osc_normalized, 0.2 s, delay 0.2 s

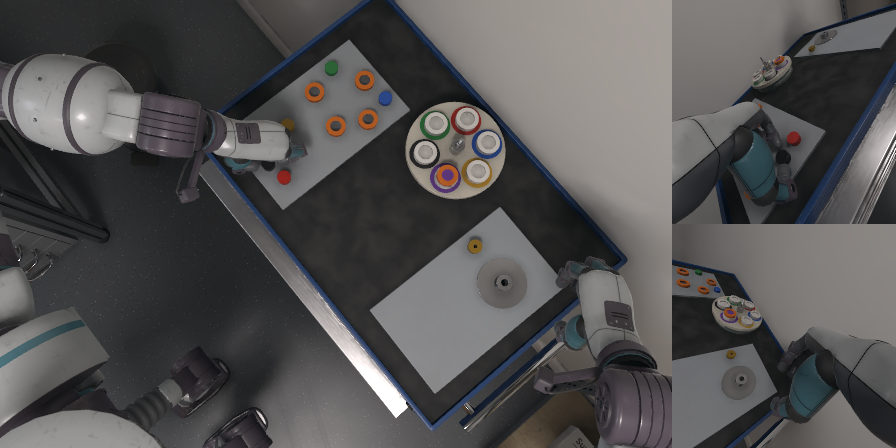R 770 -225 155, 1 0 -100, 82 57 1, 46, tips 21 25 153, 34 92 155, 9 91 155. L 572 274 11, 1 0 -100, -89 45 -1, 17, tips 24 -31 132, 26 -84 134, 8 -54 92. Base. Camera 486 -25 1042, 10 13 -99, 77 -63 0

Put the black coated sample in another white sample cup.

[0.000, 0.000, 0.000, 0.000, 0.000, 0.000, 0.21, 0.000, 0.000, 0.000, 0.000, 0.000, 0.000, 0.000, 0.000, 0.000, 0.000, 0.000, 0.000, 0.000, 0.000, 0.000, 0.67, 0.000, -0.009, -0.001, 0.000, 0.008, -0.001, 0.000, 0.000, 0.000, 0.000, 0.000, 0.000]
